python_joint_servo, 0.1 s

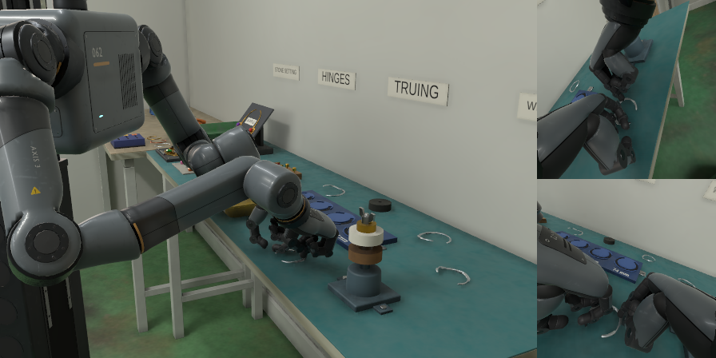R joints 15 29 -37 111 42 -61 18, 496 -15 17, -19 30 -94, 82 57 2, 0, tips 23 44 81, 23 47 124, 6 44 75, -13 40 67. L joints 15 29 -58 121 3 -89 62, 420 23 6, -15 1 -99, -98 8 16, 3, tips 17 -32 108, 25 -59 107, 6 -44 75, -13 -40 67. Torso joints 653. Camera 583 -932 433, -16 95 -27, 99 17 -1
right.servo_j([0.257, 0.512, -0.648, 1.945, 0.731, -1.065, 0.320])
right.gripper.move(0.000)
right.move_thumb(0.023, 0.044, 0.081)
right.move_index(0.023, 0.047, 0.124)
right.move_middle(0.006, 0.044, 0.075)
right.move_ring(-0.013, 0.040, 0.067)
left.servo_j([0.270, 0.498, -1.013, 2.105, 0.058, -1.552, 1.088])
left.gripper.move(0.003)
left.move_thumb(0.017, -0.032, 0.108)
left.move_index(0.025, -0.059, 0.107)
left.move_middle(0.006, -0.044, 0.075)
left.move_ring(-0.013, -0.040, 0.067)
torso.move(0.653)

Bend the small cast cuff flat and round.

right.servo_j([0.254, 0.509, -0.655, 1.929, 0.731, -1.058, 0.313])
right.move_thumb(0.024, 0.044, 0.080)
right.move_index(0.024, 0.047, 0.124)
right.move_ring(-0.013, 0.041, 0.066)
left.servo_j([0.266, 0.496, -1.021, 2.084, 0.061, -1.541, 1.089])
left.gripper.move(0.004)
left.move_index(0.025, -0.062, 0.110)
torso.move(0.651)
